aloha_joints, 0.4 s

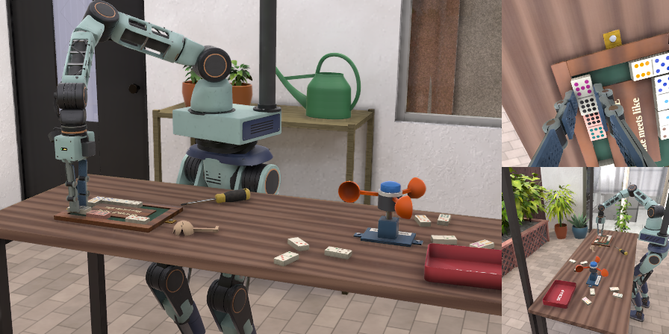R joints 37 65 56 92 -62 58 -66, 568 -8 44, -1 0 -100, -96 -27 1, 27. Torso joints 387. Base. Camera 1741 1423 590, -78 -58 -24, -60 80 0
[0.648, 1.140, 0.976, 1.613, -1.082, 1.021, -1.153, 0.19, 0.387, 0.000, 0.000, 0.000]

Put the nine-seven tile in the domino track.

[0.643, 1.151, 0.963, 1.613, -1.092, 1.005, -1.148, 0.00, 0.387, 0.000, 0.000, 0.000]
